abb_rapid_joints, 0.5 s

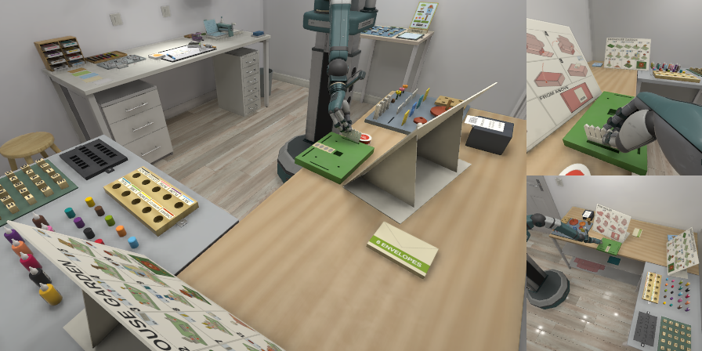R joints -34 77 64 -14 52, 682 460 870, 8 62 -78, 100 -9 3, 1, tips 16 37 125, 25 53 126, 7 53 124. Torso joints 749. Base. Camera 1551 794 1357, -60 -51 -62, -63 77 -2
MoveAbsJ [-33.8,77.2,63.6,-13.6,51.9], vmax, fine, tool0;
g_MoveTo 0.6;
Set_thumb [15.7,37.4,124.5];
Set_index [24.6,53.0,126.2];
Set_middle [6.7,52.9,124.3];
Set_torso [748.6];
Set_base [0.0,0.0,0.0];

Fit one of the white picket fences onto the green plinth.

MoveAbsJ [-33.8,78.2,63.5,-14.5,51.9], vmax, fine, tool0;
g_MoveTo 0.0;
Set_thumb [16.1,43.2,122.5];
Set_index [24.0,50.8,125.5];
Set_middle [6.4,50.2,122.8];
